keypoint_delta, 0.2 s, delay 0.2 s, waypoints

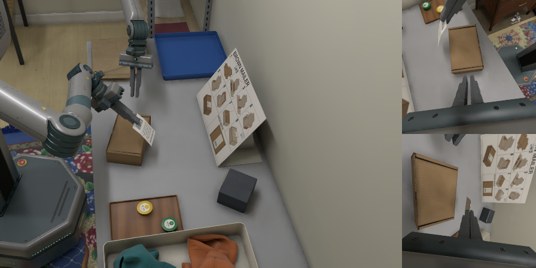R -145 1133 1067, 71 70 -9, 70 -71 -9, 0. L -169 1176 1260, -3 91 -41, -100 0 8, 9. Base. Camera 2092, 7 74 67, 100 -9 0

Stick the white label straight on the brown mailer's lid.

R461510519496504503503498502 L500500500496500502505500501 B500500500
